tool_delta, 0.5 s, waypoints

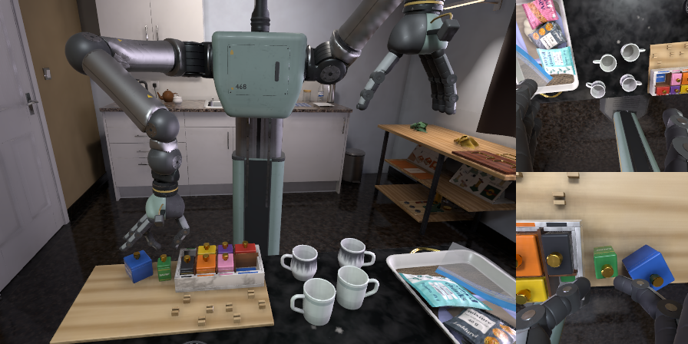R -230 452 650, -7 100 -2, -98 -7 -20, 24, tips 0 -22 145, 23 98 133, 0 20 146, -23 100 132. L 275 66 558, 0 100 0, -100 0 4, 126, tips 0 76 145, 23 -74 147, 0 -74 147, -23 -74 147. Base. Camera 1322, 1 35 94, 100 -2 0

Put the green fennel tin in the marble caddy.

R495511502500500497501t500500500i500503497m500500500r500503497 L500500501 B500500500
